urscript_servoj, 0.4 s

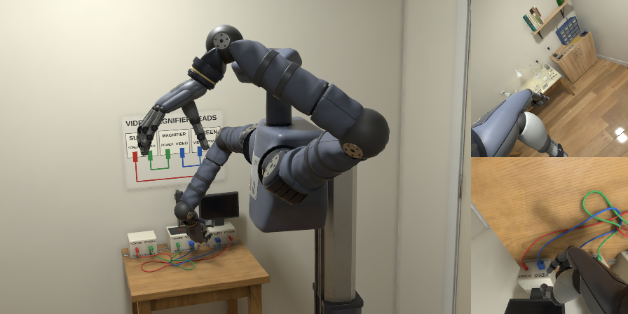R joints 61 79 -117 87 50 -72 -11, 204 -672 99, -61 -77 -15, 24 0 -97, 12, tips 15 28 124, 15 66 125, 6 43 74, -10 40 66, -21 39 59. L joints 35 120 9 109 121 -86 20, 337 402 658, 0 0 -100, -100 0 0, 96, tips 15 12 123, 21 -106 124, 4 -106 125, -13 -107 122, -28 -104 102. Torso joints 834. Base. Camera 348 1544 880, -11 -97 -21, -99 12 -3
servoj([1.0660, 1.3874, -2.0381, 1.5238, 0.8809, -1.2500, -0.1977]) # right
rq_move(224) # right
set_thumb([0.015, 0.028, 0.124]) # right
set_index([0.015, 0.066, 0.125]) # right
set_middle([0.006, 0.043, 0.074]) # right
set_ring([-0.010, 0.040, 0.066]) # right
set_little([-0.021, 0.039, 0.059]) # right
servoj([0.6119, 2.0996, 0.1517, 1.8945, 2.1048, -1.5021, 0.3555]) # left
rq_move(0) # left
set_thumb([0.015, 0.012, 0.123]) # left
set_index([0.021, -0.106, 0.124]) # left
set_middle([0.004, -0.106, 0.125]) # left
set_ring([-0.013, -0.107, 0.122]) # left
set_little([-0.028, -0.104, 0.102]) # left
set_torso([0.834])
set_base([0.000, 0.000, 0.0000])

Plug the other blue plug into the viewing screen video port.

servoj([1.1877, 1.4762, -1.9029, 1.5859, 0.9957, -1.4292, -0.1363]) # right
rq_move(223) # right
set_index([0.014, 0.066, 0.125]) # right
set_middle([0.006, 0.043, 0.075]) # right
set_little([-0.021, 0.040, 0.059]) # right
servoj([0.6129, 2.0996, 0.1516, 1.8944, 2.1051, -1.5027, 0.3554]) # left
